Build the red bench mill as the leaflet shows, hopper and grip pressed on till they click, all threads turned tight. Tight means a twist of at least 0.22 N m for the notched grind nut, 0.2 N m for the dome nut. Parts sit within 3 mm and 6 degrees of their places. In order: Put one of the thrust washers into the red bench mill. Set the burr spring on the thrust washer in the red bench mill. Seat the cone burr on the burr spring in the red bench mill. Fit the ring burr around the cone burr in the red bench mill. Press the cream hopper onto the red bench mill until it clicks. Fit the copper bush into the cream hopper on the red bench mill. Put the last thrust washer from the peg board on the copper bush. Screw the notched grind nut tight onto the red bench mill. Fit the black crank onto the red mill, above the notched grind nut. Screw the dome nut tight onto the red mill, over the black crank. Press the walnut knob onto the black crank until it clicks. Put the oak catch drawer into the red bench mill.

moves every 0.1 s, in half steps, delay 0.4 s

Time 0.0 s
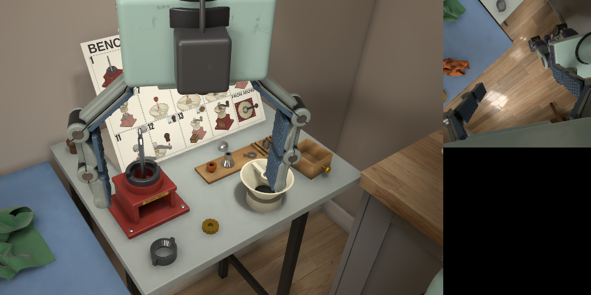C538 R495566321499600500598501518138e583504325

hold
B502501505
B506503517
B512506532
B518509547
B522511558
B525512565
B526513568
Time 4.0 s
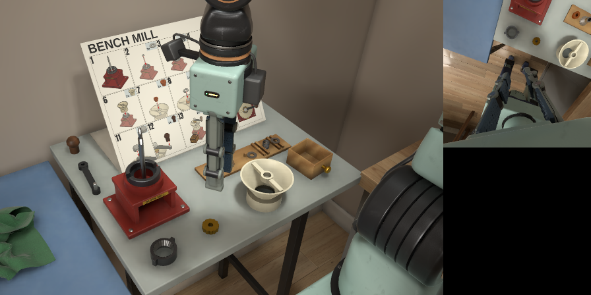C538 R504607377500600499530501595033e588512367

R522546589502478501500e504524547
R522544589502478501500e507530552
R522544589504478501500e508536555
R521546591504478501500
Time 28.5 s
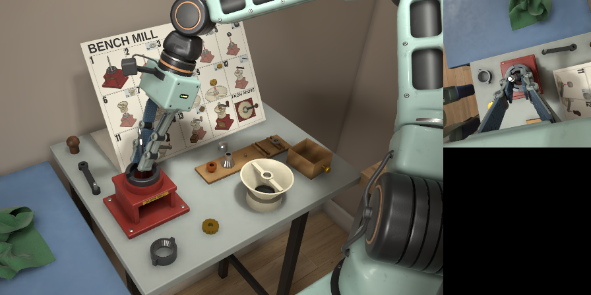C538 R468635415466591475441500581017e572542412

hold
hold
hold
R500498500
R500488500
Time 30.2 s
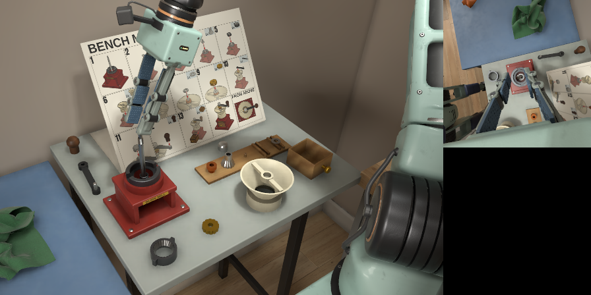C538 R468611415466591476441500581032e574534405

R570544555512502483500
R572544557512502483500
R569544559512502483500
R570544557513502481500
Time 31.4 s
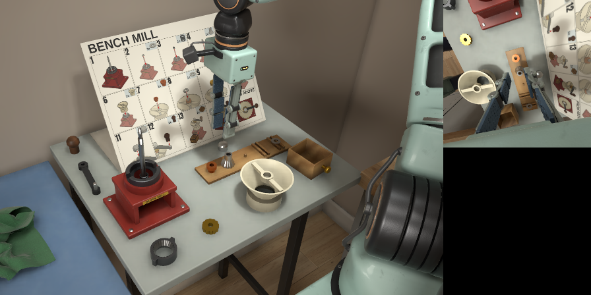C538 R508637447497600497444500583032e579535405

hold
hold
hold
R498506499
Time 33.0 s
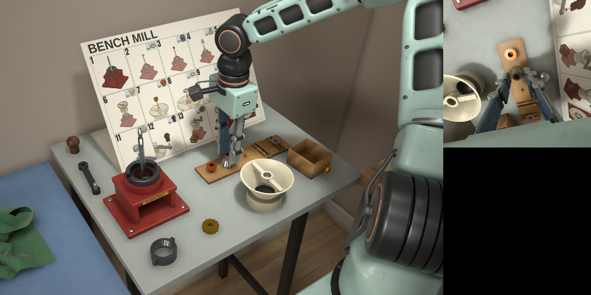C538 R511656449500600500444500583032e577543411

hold
hold
hold
hold
hold
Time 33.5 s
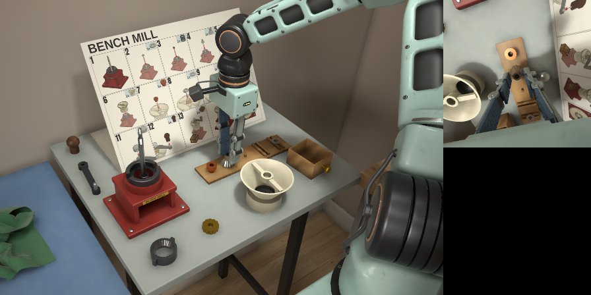C538 R511656449500600500444500583026e577543411

R500494500500500500495
R500482500
R500458500
R500432500
R498412499e500460468
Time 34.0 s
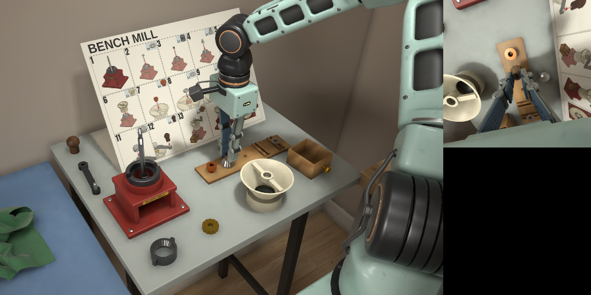C538 R511656449500600500444500583017e577543411

R492404493
R478406484501496498500
R461416470499492497500
R444430458498488499500
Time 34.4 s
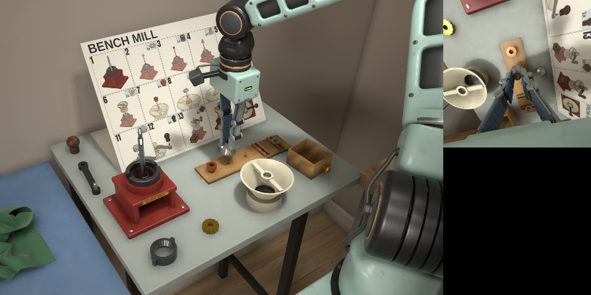C538 R511644449499600500444499583017e579539408

R435444449500486500500
R430452443500486500500
R427452442500486500500e456484487
R428454444500486500500e454486487
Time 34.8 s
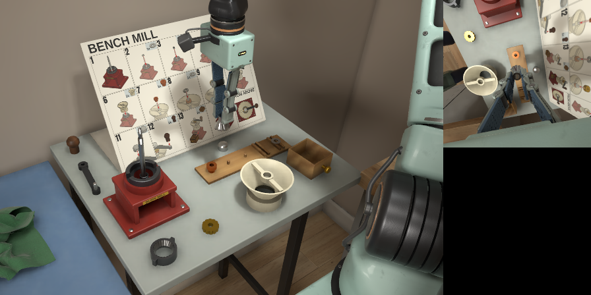C538 R504624444500600500441500580017e577530401

R428454443500486500500e454490491
R428454443497486501500e456494494
R430456445499486502500
R440466453500488500500
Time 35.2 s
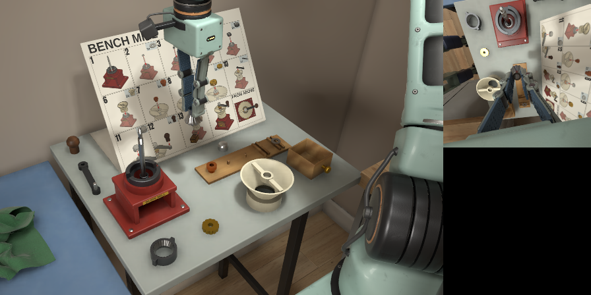C538 R489613431500600501432500573017e569526398

R453480463500492500500
R470498477499494502500
R487514489
R497518497
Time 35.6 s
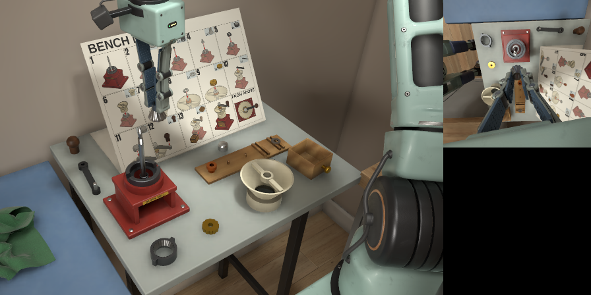C538 R473603419500600501425500566017e558524396

R498510499
hold
R500500500
hold
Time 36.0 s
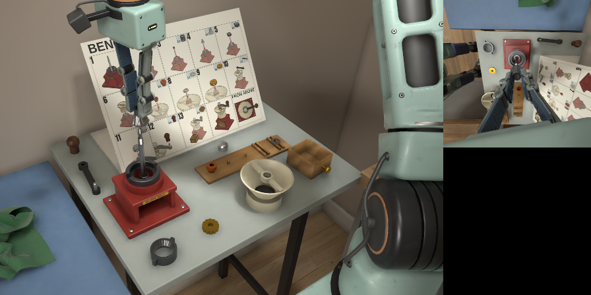C538 R468604414500600500422500563017e553525396

hold
R501506498
R501514496
R501522498
R500526500
R498526499
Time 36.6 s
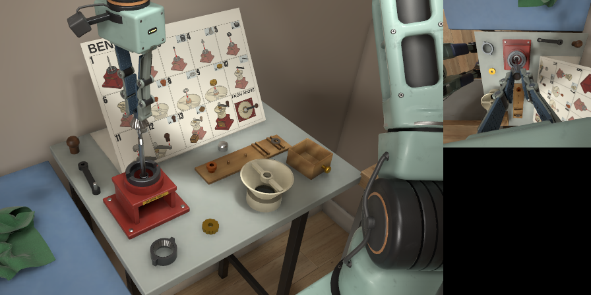C538 R467605414500600500422500563017e553525396

R501524498
R500526500
R500528500
R500540500
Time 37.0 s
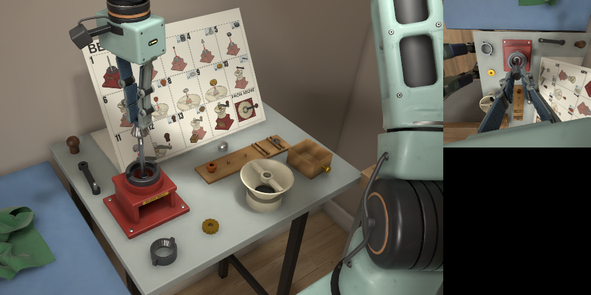C538 R467610414500600500422500563017e553526397

R500552500
R500560500e489514513
R501558498
R500550500500498500500
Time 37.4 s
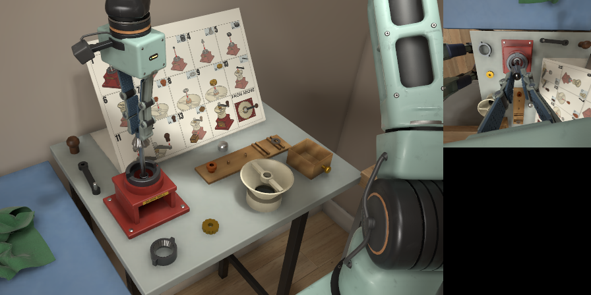C538 R467616414500600500422500563017e552528399

R500538500
R500526500
R501518498
hold
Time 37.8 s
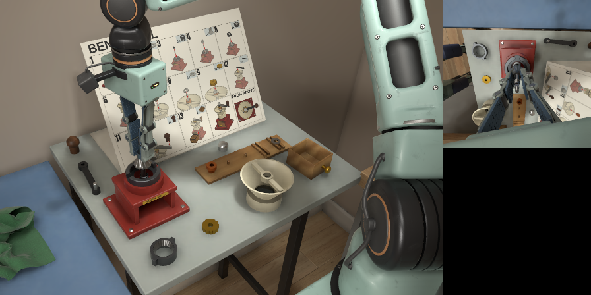C538 R467629414500600500422500563017e550531403

hold
hold
R502500501500500500540
R500500500500500500540
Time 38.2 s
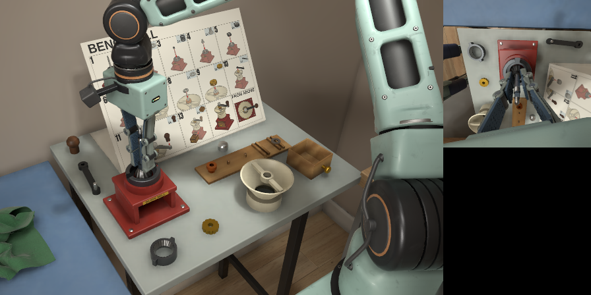C538 R467635414500600500422500562017e549534405

R500500500500500500540
R500500500500500500534
hold
hold
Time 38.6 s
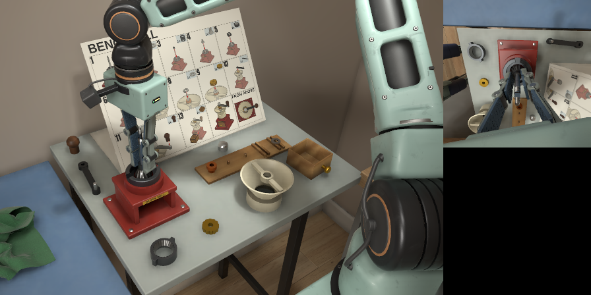C538 R467635414500600500422500562024e549534405

hold
hold
R500492500
R500480500
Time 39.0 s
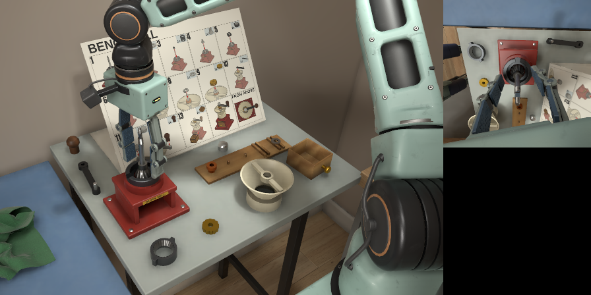C538 R467635414500600500422500562064e549534405

R500458500
R500432500
R500410500
R499398502e509468467
R500404500
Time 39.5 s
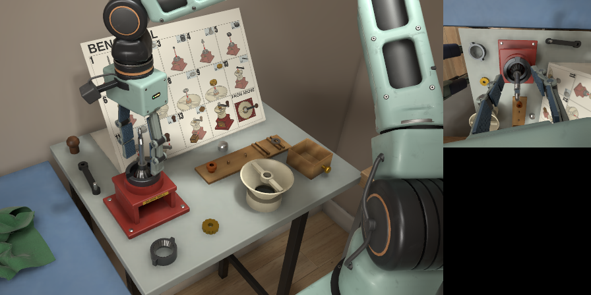C538 R467632414500600500422500562064e550533404

R499418496
R504448487
R509484473501496498500
R515520456499494497500
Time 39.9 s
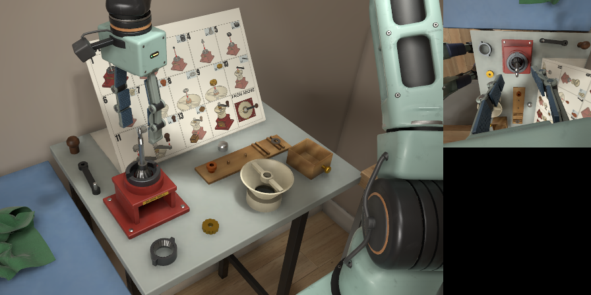C538 R467612414500600500422499562064e553527399

R520550441498492499500
R524566434500490500500
R525570430500490500500
R523576432500490500500
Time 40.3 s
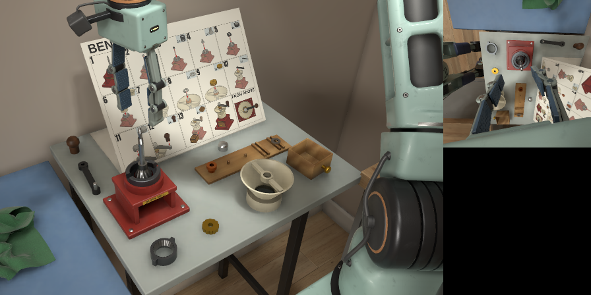C538 R469603409500600501421500561064e554523394

R521582435497490501500e494498498
R518588445497492501500
R517594455500494500500
R511596468500496500500
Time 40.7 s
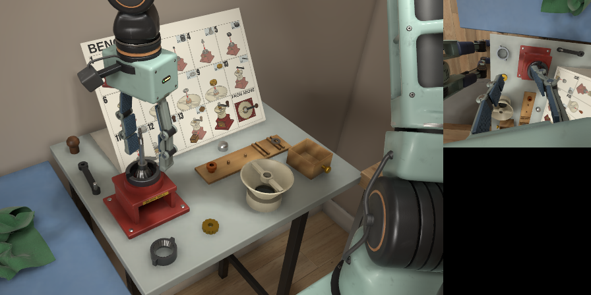C538 R474618395501600501417500555064e557521392

R506590481
R503574491497498501500
R501550496
R502526501
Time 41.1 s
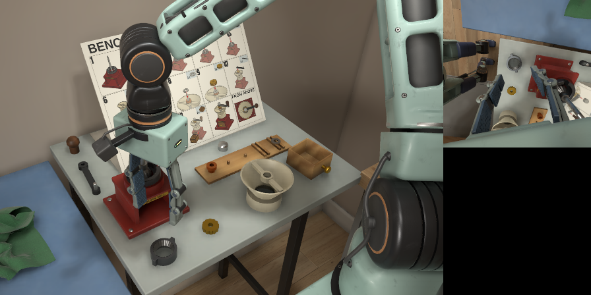C538 R478638384500600501413500550064e553522393

R500508500
hold
hold
R501506503
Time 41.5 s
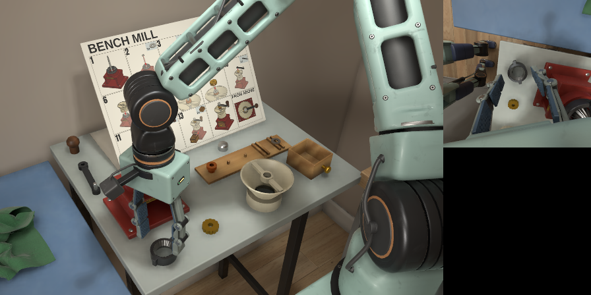C538 R478653382500600499413500549064e546528398

R504512506
R504520506
R503526505e491516514
R501524503500502500500e494520519
R502516501e497518516
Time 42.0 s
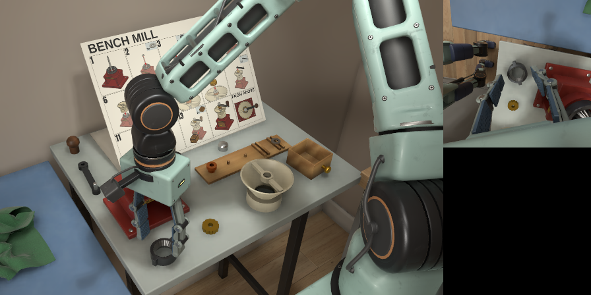C538 R478654382500600500413500549064e545529399

R502508501e499510508
R500502500e499504502
Re500502500
hold
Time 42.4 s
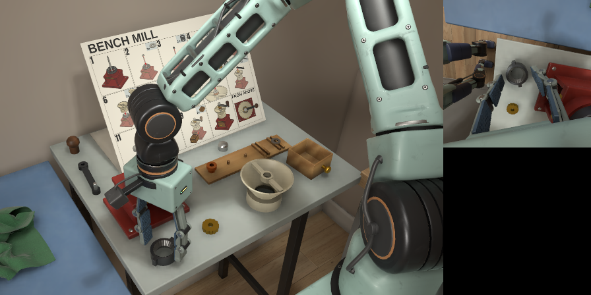C538 R479659383500600499413500550064e544532402

R500500500500500500481
hold
hold
hold
hold
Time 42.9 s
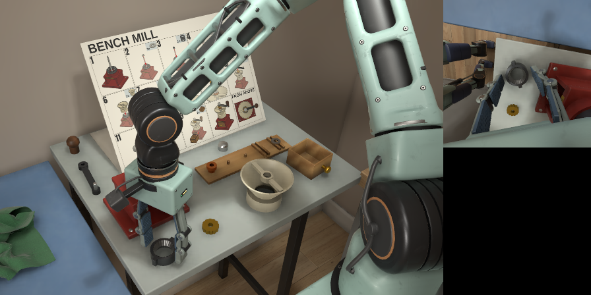C538 R479660383500600500414500550064e544534403

hold
R500498500
R500488500
R500472500
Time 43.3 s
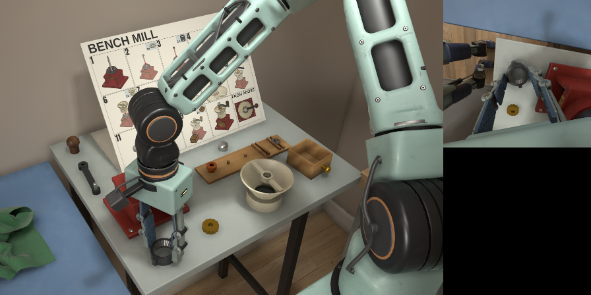C538 R479660383500600500414500550049e544534403

R500448500
R499424502
R499406502
R499400502
R497400509501504498500
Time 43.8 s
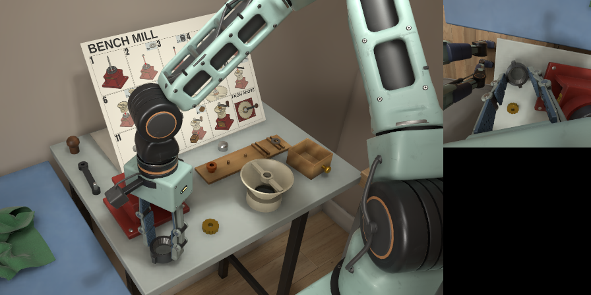C538 R479657383500600500413500550049e545532402

R492402518501508498500
R487406532500514500500
R480412548500518500500
R475424561500524500500
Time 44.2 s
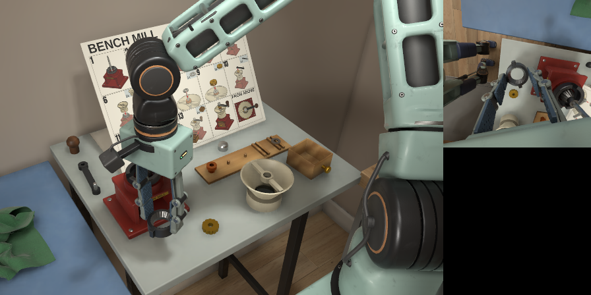C538 R479637383500600500413500550049e555525396

R472436573500530500500
R470442578502532501500
R468448576503530499500
R475460563503526499500
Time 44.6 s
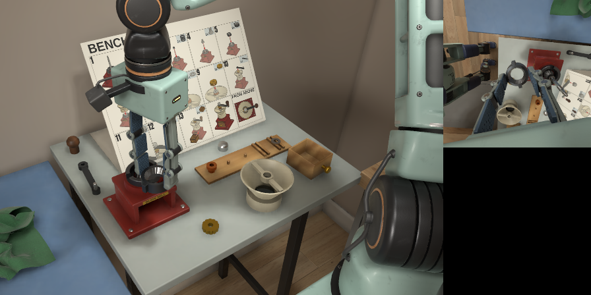C538 R477616390500600500419500558049e561521391

R480474548502522501500
R489504528502512501500
R494534513502506501500
R498556506
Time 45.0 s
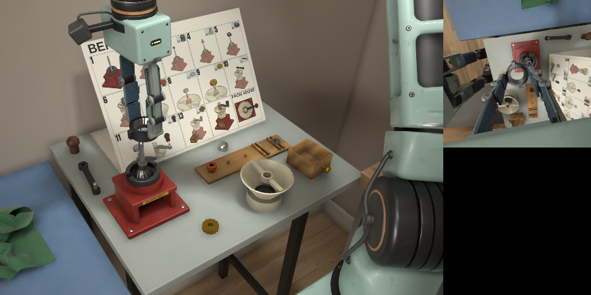C538 R470603406500600499434501575049e556522393

R499568502
R502572501
R501572498e494516517
R501568498e491516516
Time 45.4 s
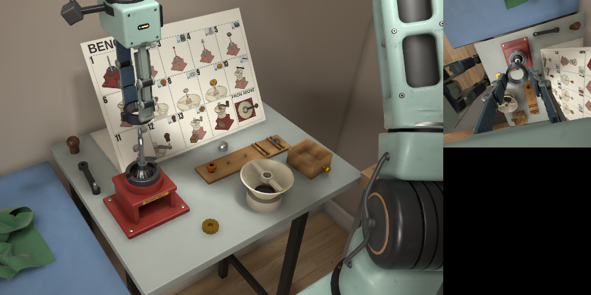C538 R467603414501600500443500582049e552524395

R501564498e490518518
R500550500e493514515
R500530500e495510509
R501514498e499504504
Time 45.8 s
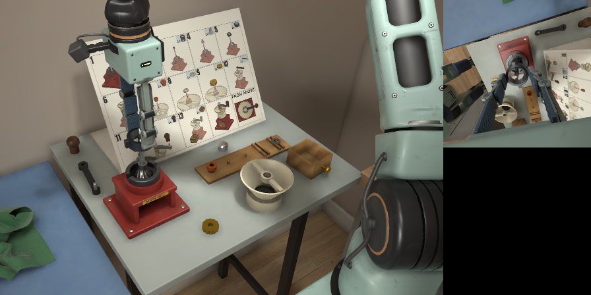C538 R467619414501600500443500582049e551528400

R500504500e500502500
hold
hold
hold
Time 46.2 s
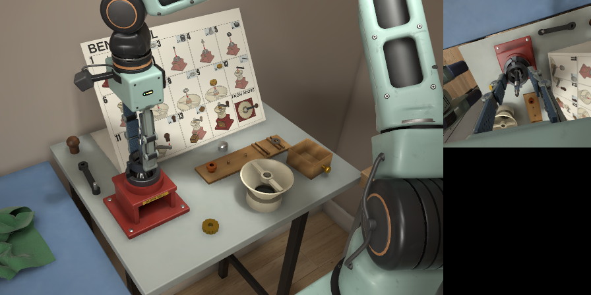C538 R467631414500600500443500582049e549532403

R500504500
R500510500
R500514500
R500516500
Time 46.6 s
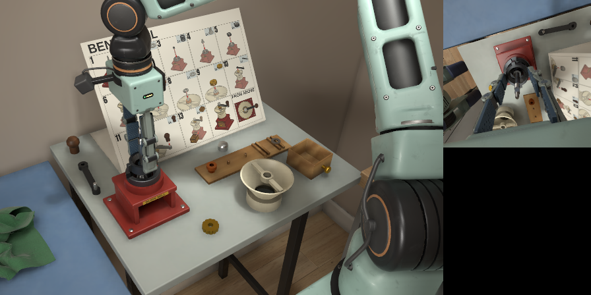C538 R467631414500600500443500582049e549532403

R500516500
R500512500
hold
hold
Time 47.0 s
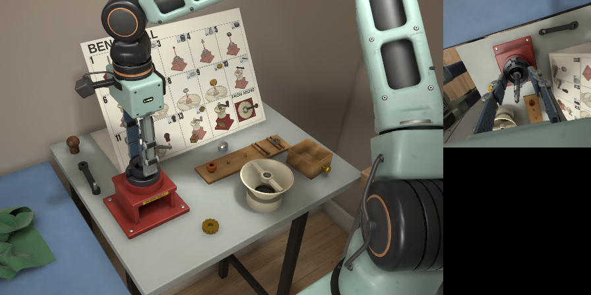C538 R467634414500600501443500582049e549533403

hold
R500500500500500500510
R500500500500500500508
hold
hold
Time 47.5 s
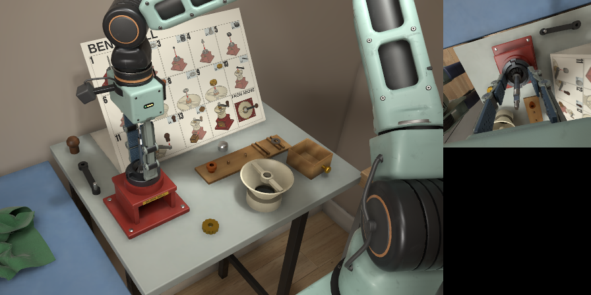C538 R467636414500600500443500582049e548534404

R500494500
R500484500
R500462500
R500438500
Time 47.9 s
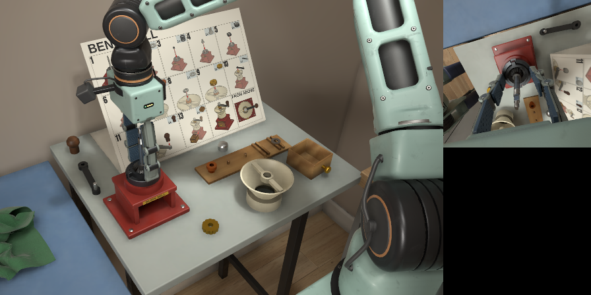C538 R467636414500600500443500582057e548534404

R502422501
R500414500e511470472
R502426501e508474475
R502446501498502499500
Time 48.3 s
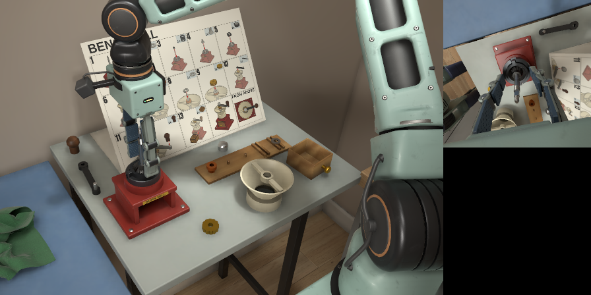C538 R467632414500600500443500582057e549532403

R512474502498510499500
R528500505500522500500
R546520507500534500500
R565532507500548500500
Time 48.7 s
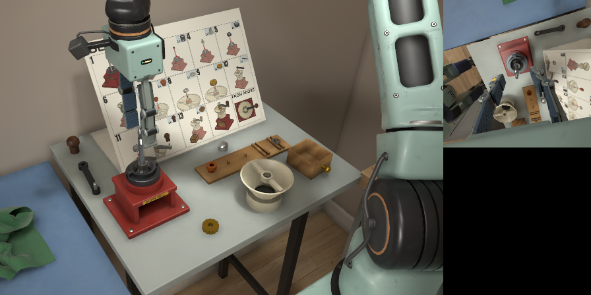C538 R467614414500600501443499582057e552526398

R579538509500558500500
R587540510500564500500e540468454
R589542511500566500500e533470452
R589544511501566498500e528476454
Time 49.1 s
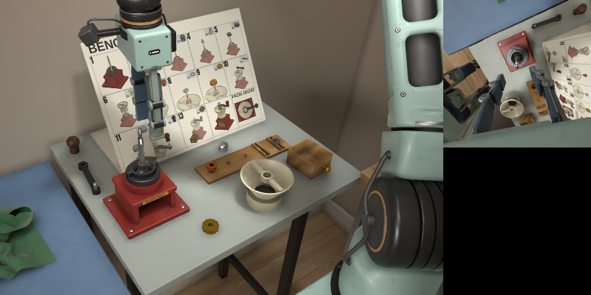C538 R473613415500600500457500590057e557523395

R589544511501566498500e522480459
R589542511498566499500e519482462
R589542511500566500500
R589542513501566498500
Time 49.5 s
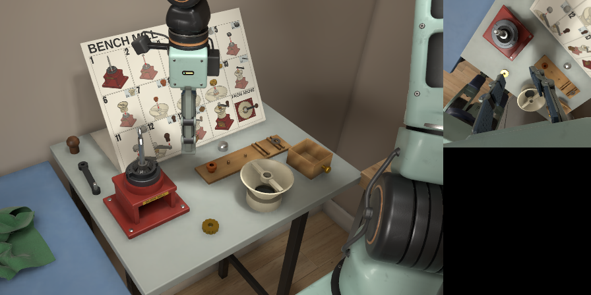C538 R492622417499600500503500600057e566517385

R581538510501562498500
R569532508500552500500
R552524507500538500500
R534516505501526498500
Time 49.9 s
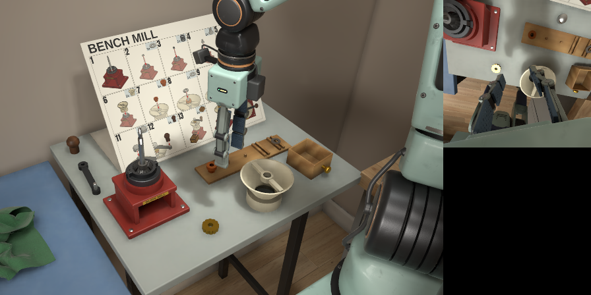C538 R512632420500600500552500585057e570513377

R516510501501514498500
R506504500
hold
hold
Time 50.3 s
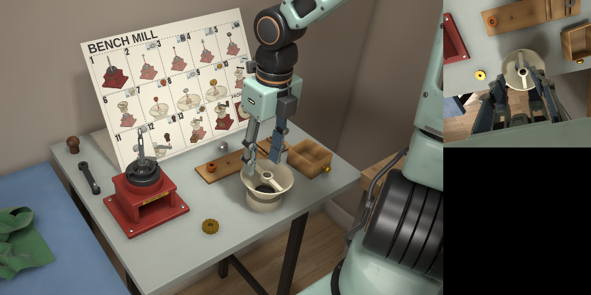C538 R527639422499600500582501558057e573512374

hold
R500508500500500500483
R500518500
R499526502
